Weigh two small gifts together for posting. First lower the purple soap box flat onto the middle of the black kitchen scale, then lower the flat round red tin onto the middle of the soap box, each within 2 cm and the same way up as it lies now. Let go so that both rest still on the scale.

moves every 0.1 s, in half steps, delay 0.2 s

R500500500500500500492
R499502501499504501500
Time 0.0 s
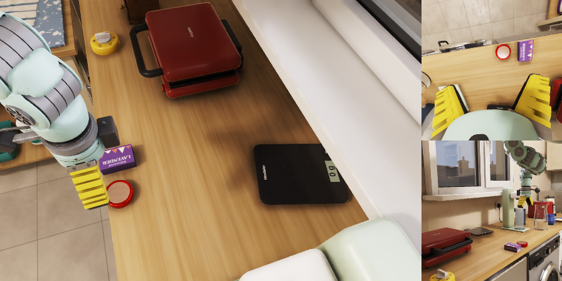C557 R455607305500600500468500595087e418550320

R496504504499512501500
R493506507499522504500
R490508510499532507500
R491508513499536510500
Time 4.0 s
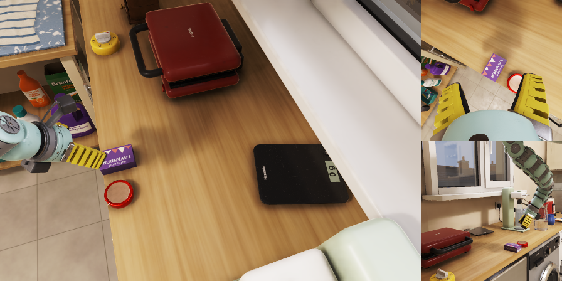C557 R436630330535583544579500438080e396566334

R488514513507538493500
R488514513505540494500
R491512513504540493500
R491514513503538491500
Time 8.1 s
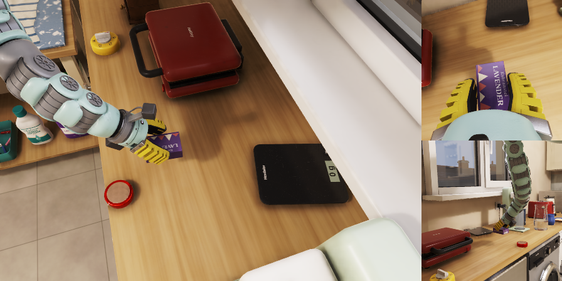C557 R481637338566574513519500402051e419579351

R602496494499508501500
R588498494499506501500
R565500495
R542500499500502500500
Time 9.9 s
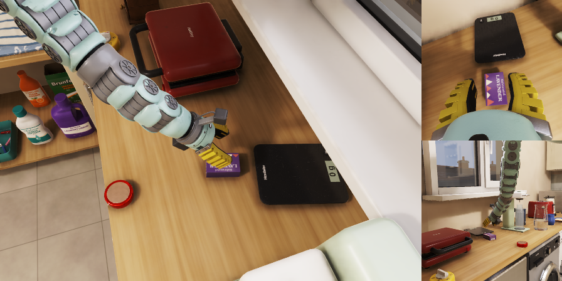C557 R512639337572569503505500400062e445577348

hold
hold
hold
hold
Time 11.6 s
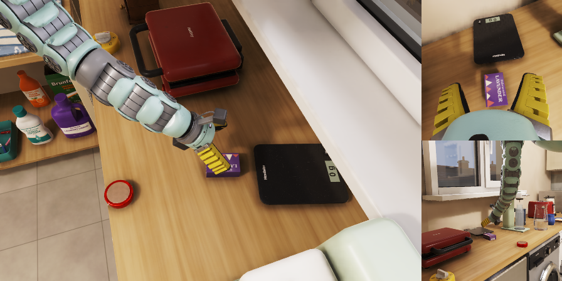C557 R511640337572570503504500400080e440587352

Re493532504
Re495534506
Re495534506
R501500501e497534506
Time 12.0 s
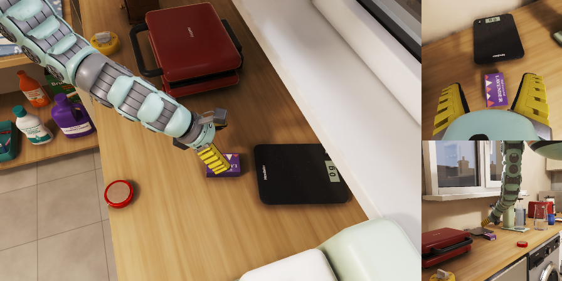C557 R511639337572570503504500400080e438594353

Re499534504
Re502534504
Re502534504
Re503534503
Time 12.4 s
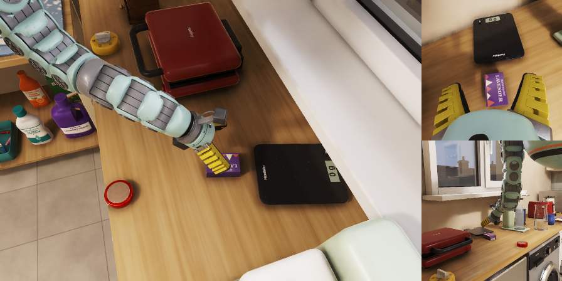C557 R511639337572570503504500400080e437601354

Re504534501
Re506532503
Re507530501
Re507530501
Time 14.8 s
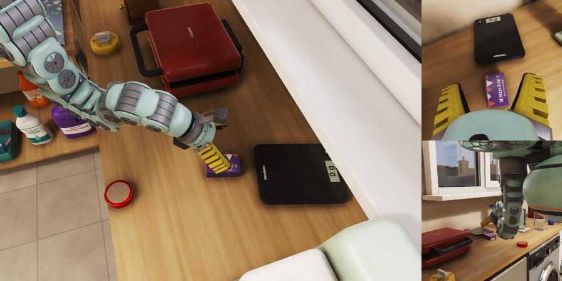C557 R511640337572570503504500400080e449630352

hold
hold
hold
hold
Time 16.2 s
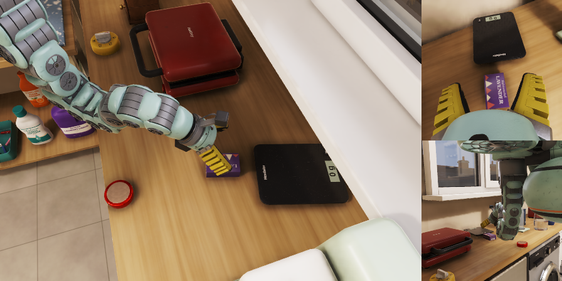C557 R513644337572570503504500400080e448633352

R500562500500502500487
R499546501
R500532500500500500471
R500516500
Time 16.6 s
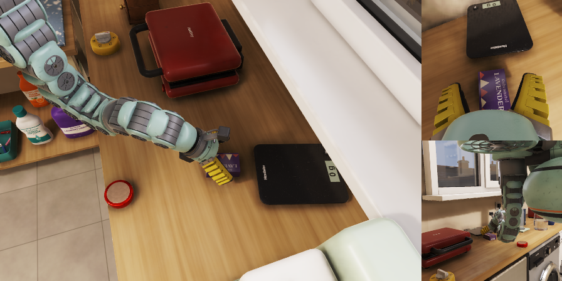C557 R514656337571570503503500400080e445638354

R500506497
hold
hold
hold
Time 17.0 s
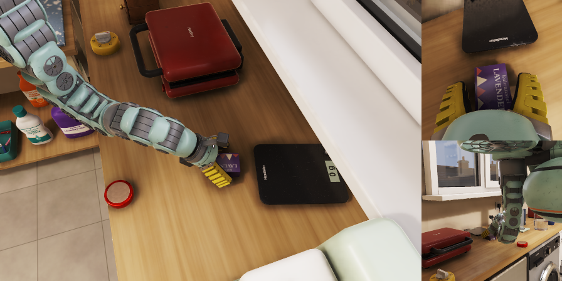C557 R514660336571570503504500400065e444639354

hold
hold
R501500501499500499494
hold
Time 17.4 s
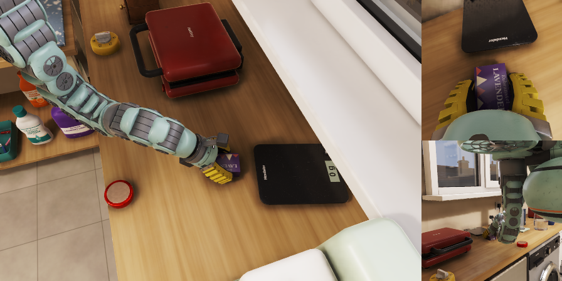C557 R514660336571570503504500400053e444639354

hold
hold
R500482500
R501460499e511484491
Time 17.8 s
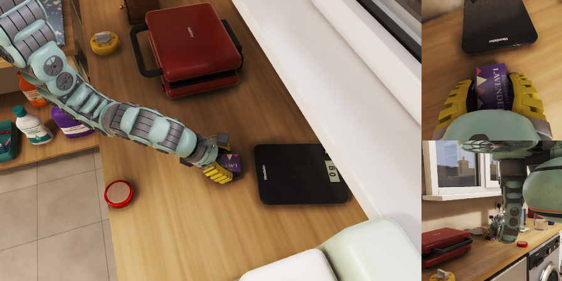C557 R514660337572570502504499400052e444639355

R513434498e528472485
R527422498e545462482
R549426497
R573440495
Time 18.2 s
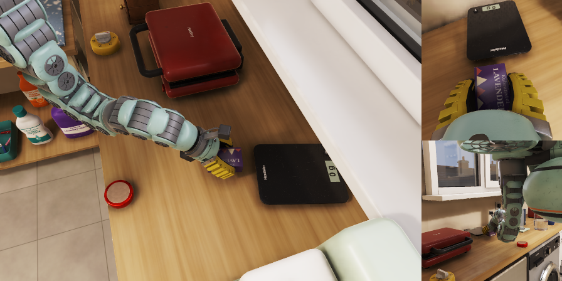C557 R516648336572569502504499400052e449634352

R590462491
R596478491
R597492492
R596500491
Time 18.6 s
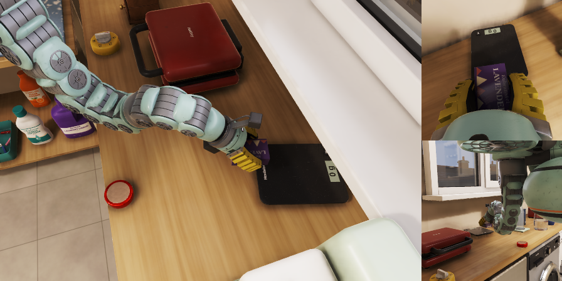C557 R533640335572570503504500400052e465625348

R589504490
R577504490
R561504494501502499500
R542504496
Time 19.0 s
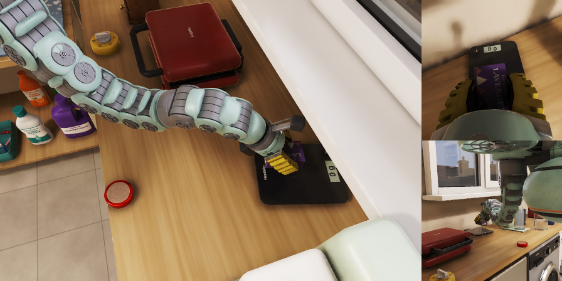C557 R552640333572570503504500400052e478617344

R523504496
hold
hold
hold
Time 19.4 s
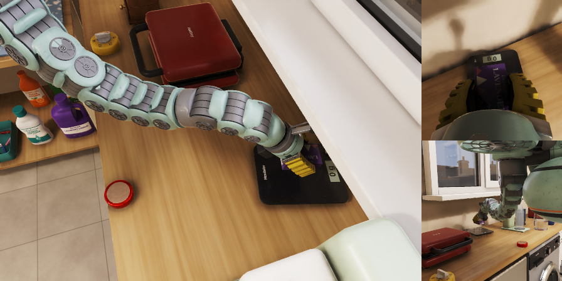C557 R558640333572570503504500400052e482613343

R511510500
R523522499
R528540499
R523556499
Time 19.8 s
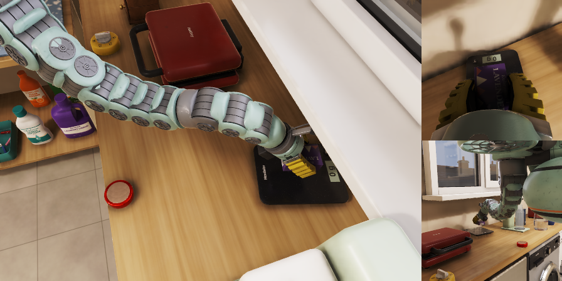C557 R560642333572569503504500400052e483612342

R513556498
R504546498
R500532500
R500518500500500500514
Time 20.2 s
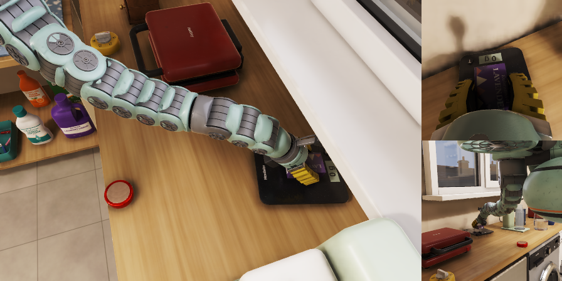C557 R563653332572569503504500400052e486611340

R500508500
R500502500
R500502500
hold
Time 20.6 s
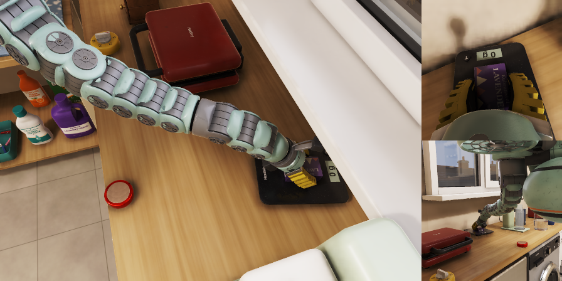C557 R563655332572569503504500400061e486612340

hold
hold
hold
hold
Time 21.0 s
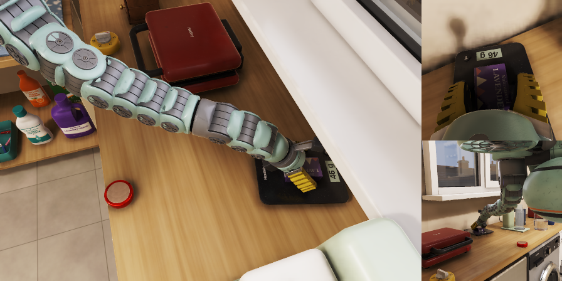C557 R563655332572569503504500400069e486612340

R499478501500500500518
R493456502
R480444498499498499500
R466450495
R456452492499496501500
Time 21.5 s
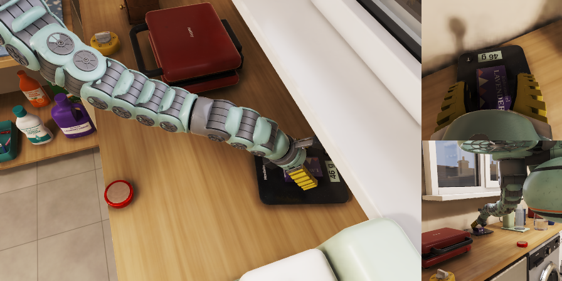C557 R563649333572569503504500400069e484613341

R445460492501494501500
R433468487500492500500e459516503
R419480487501490501500
R409482486501490501500
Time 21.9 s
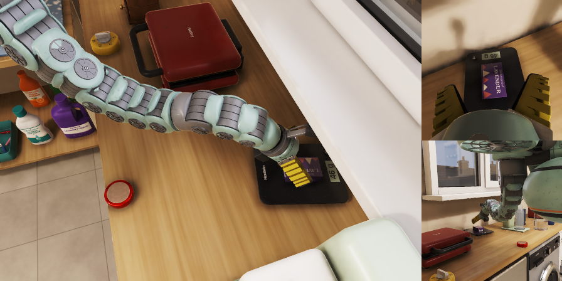C557 R552640331572569505507500400087e477617342

R399486485500490503500
R389494484500490503500
R388496483501490501500
R395502484501490501500
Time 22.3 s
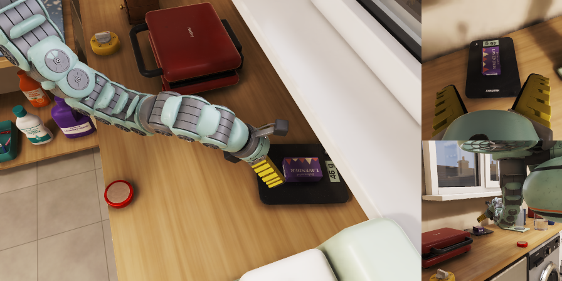C557 R533636328572569509513500401087e465622343

R408502485e438522478
R410502485501494501500e420526450
R399504482501494501500e394526431
R386508481501492501500e379518433
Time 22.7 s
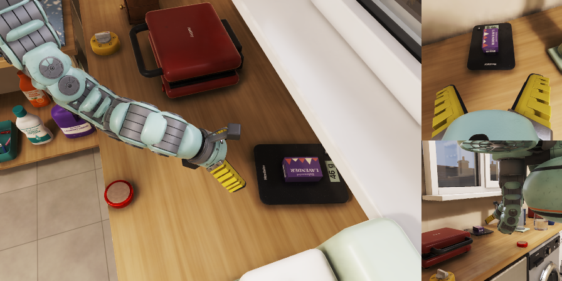C557 R513636325572569512517500401087e451627338

R381512484501490501500e377514450
R381512484501490501500e380508464
R382512483501492501500e382504477
R382514483501492501500e381498487
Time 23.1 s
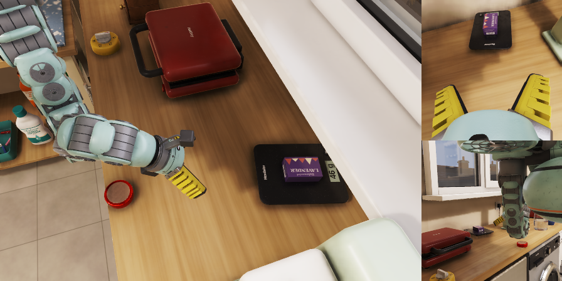C557 R490637322571569515522499403087e427630328

R382516483501492501500e378492496
R383516484e377486506
R389518484503496500500e383478514
R403516486e397472519
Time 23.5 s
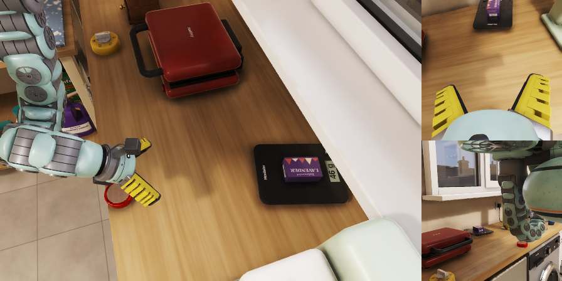C557 R467640319569570519527499404087e403629327

R426514488e424474520
R450510492e452482516
R476506497e478490506
hold
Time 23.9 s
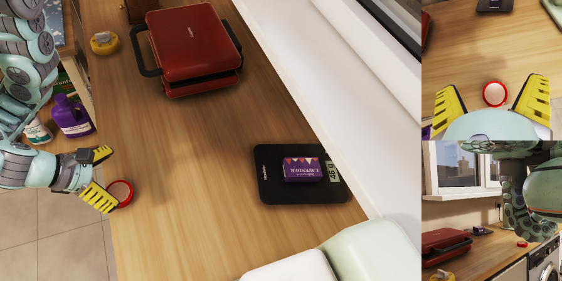C557 R450643316569569521529500404087e386624331

R500500500
hold
R503504500
R511514502e499492504
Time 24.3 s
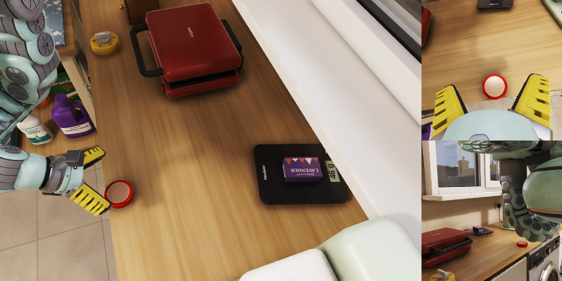C557 R448643316569569521529500404087e385623332

R520528505e500490506
R524546506499500501500
R523558508
R516562507
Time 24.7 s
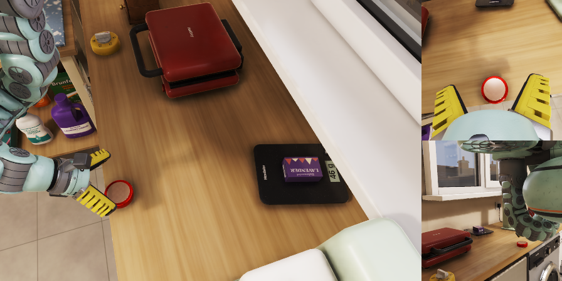C557 R451649317569569522529501404087e386623332

R507556504499500499493
R503542500
R500528500500500500460
R500514500499500501460
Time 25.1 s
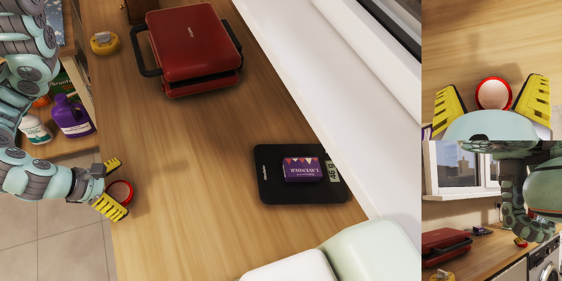C557 R453660318569569521529500404087e388628336

R500506500499500501460
R500502500500502500464
hold
R500498500500500500500
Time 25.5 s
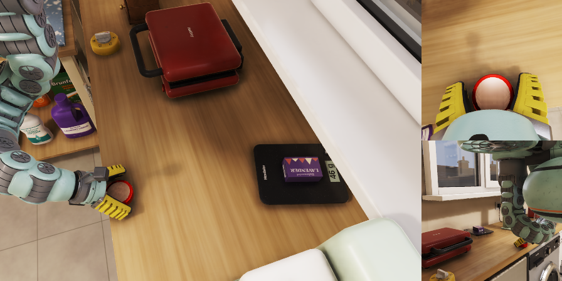C557 R453662318569569521529500404067e389629336

R500498500
hold
hold
R503480500
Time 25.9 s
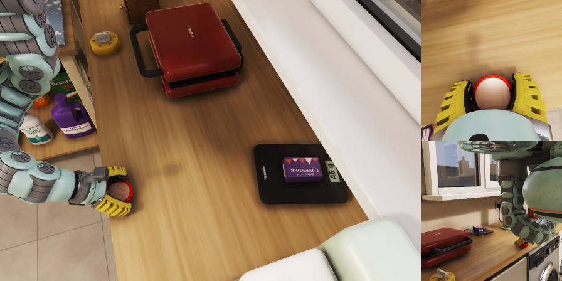C557 R453662318569569521529500404062e389629336

R507456501
R524434503500502500500
R544426506500504500500
R573432510501508499500
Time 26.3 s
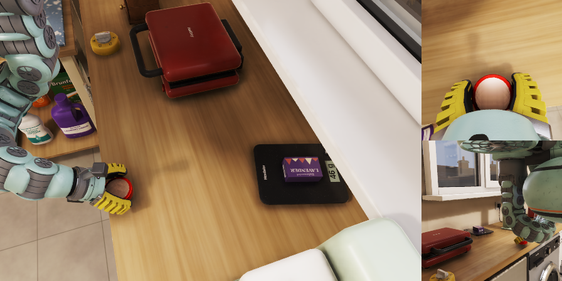C557 R455654318569570520529500404062e389625334

R590446513501512499500
R602462516501512499500e566480458
R607472515499512499500e581484460
R609478515500512497500
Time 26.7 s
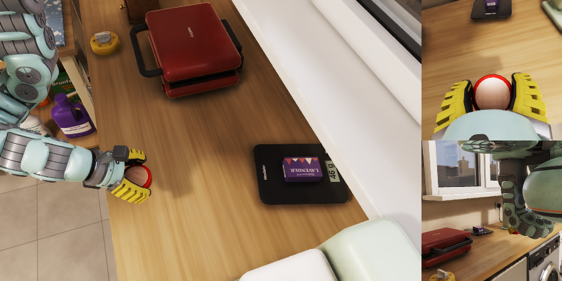C557 R472643321569570516522500403062e398619325

R608482516500510497500e600496475
R601488515500510500500e599502485
R594490514500508500500e599512499
R592492512499508499500e607526518
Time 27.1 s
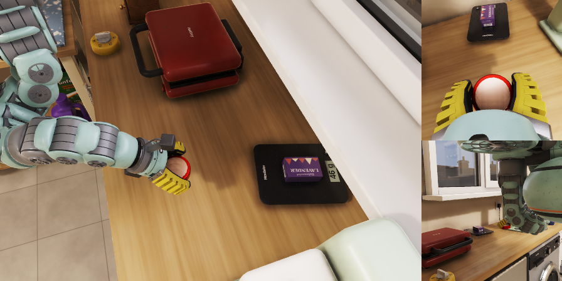C557 R493639324571570512516500401062e418618319

R601494515500508500500e619532534
R607498518499510501500e622520540
R608498519499510501500e616504540
R608498516499508501500e606494539
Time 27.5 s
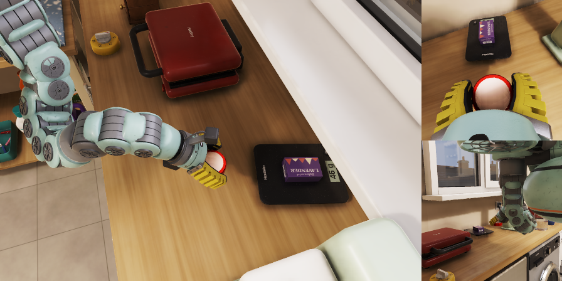C557 R513637327572569508511500401062e441623324

R608500516500508500500e603492547
R602498516e599488552
R593502518499506501500
R577504514
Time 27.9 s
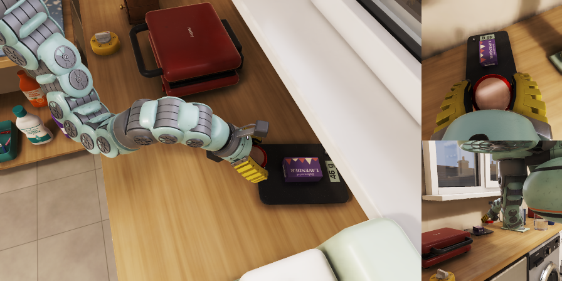C557 R535636330572569505505501400062e462621333

R560504509
R534506505
hold
hold
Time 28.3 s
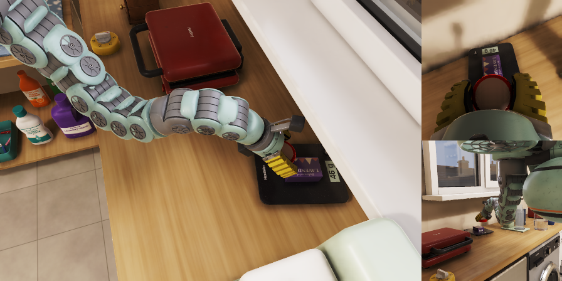C557 R548636332572569503504501400062e474616338

hold
hold
hold
hold
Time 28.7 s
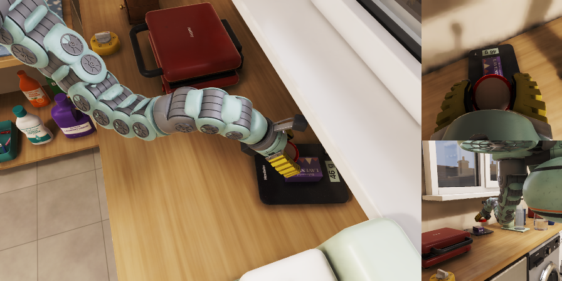C557 R548637332572569503504500400062e474616338

R501502499
hold
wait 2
R518504501
R540510501
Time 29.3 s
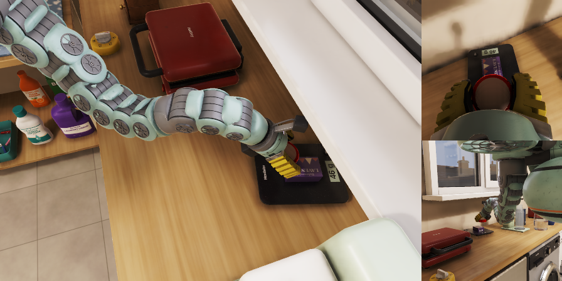C557 R548637332572569503504500400062e474616338

R554516504
R557522504
R554530504
R546534507
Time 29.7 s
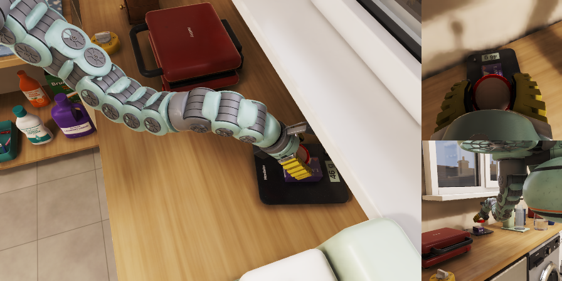C557 R558640332572570503504501400062e481613340

R531542505
R514538502
R506524500499500499514
R501510501
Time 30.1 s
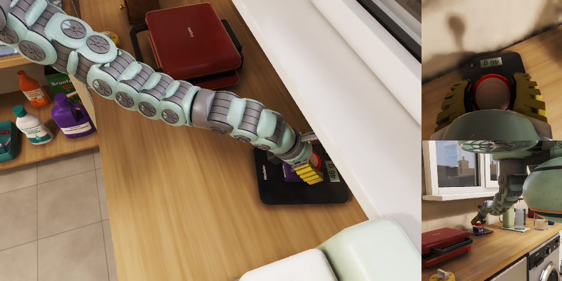C557 R565648332572570503504500400062e488609343

R500506500
hold
R500502500
hold
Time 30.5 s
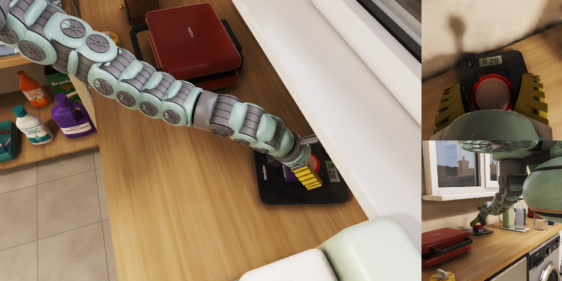C557 R565650333572569503504500400081e488610343

hold
hold
hold
hold
hold
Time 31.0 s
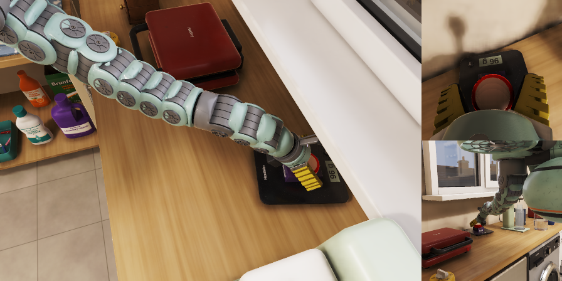C557 R565650333572569503504500400081e488610343

R500498500
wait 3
R496482502500500500506
R487466499
R472456498
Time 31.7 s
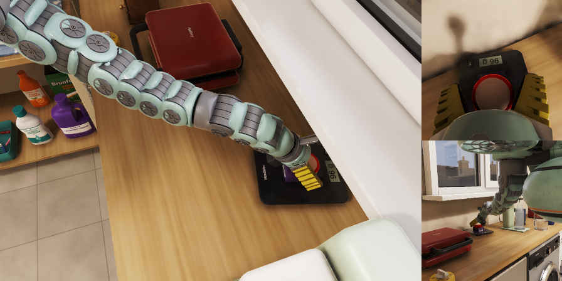C557 R565649333572569503504500400081e487610343

R458458499
R443460499
R436464498
R428468495
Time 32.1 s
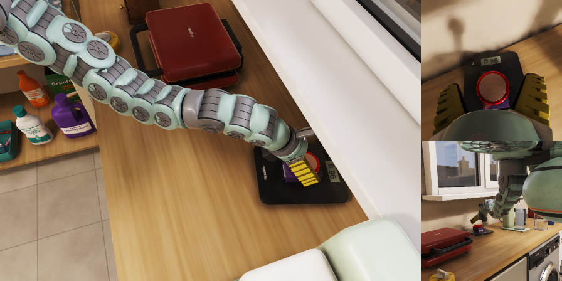C557 R558641332572569502504499400087e480613341

R423476497
R424478500e450520486
R438484499e463518498
R453490497e475516507
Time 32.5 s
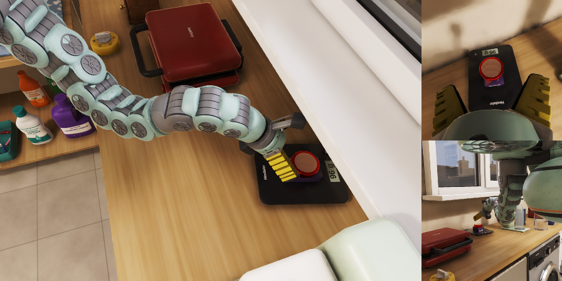C557 R543634332572569502503499400087e469618337

R474494498e489508506
hold
hold
hold
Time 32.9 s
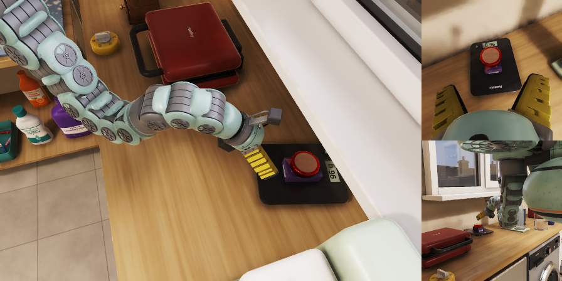C557 R535632332572569502503500400087e465620338

hold
hold
hold
hold
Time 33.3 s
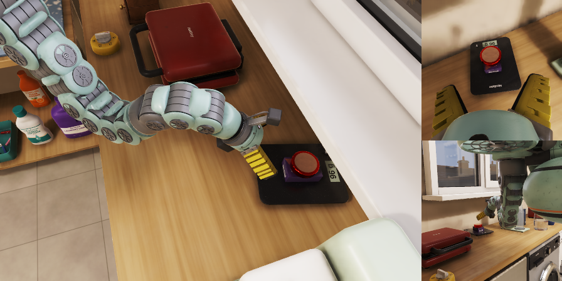C557 R535632332572569502504500400087e465620338

hold
hold
hold
hold
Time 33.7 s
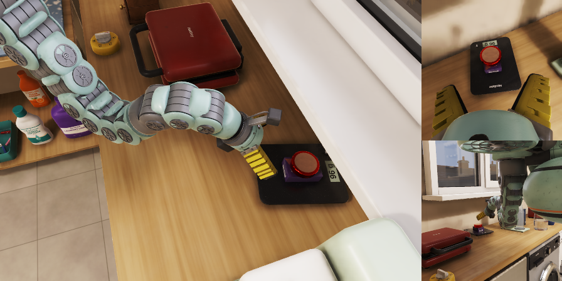C557 R535632332572569503504500400087e465620338

done
